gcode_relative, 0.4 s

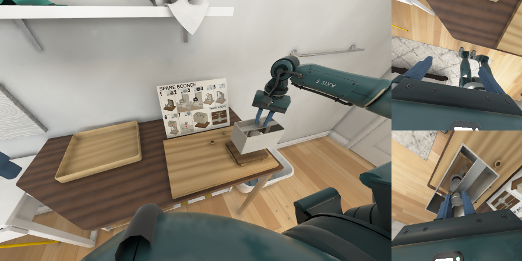R 421 -408 235, 0 0 -100, 70 71 0, 24. L 311 293 378, 0 0 -100, 0 -100 0, 110. Base. Camera 108 -25 573, 70 -23 -68, -31 -95 0

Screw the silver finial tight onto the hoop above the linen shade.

T1 G91 G1 X-0.3 Y-0.2 Z-0.3 A0.0 B0.3 C-45.0 S14.0
